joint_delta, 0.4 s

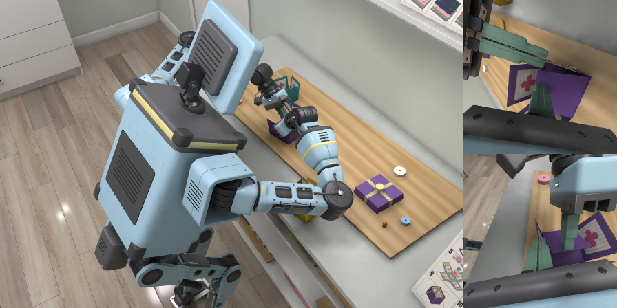R joints 101 32 -65 112 -90 64 -33, 467 20 102, 0 72 -69, 96 19 20, 1. L joints 131 38 -103 107 105 -42 71, 525 35 80, 12 -63 -77, -12 76 -64, 0. Torso joints 322. Base. Camera -309 -1058 1267, 33 63 -70, 84 -54 -8

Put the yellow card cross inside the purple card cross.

R500500501500500501500499 L534532519514542462483500 B500500500
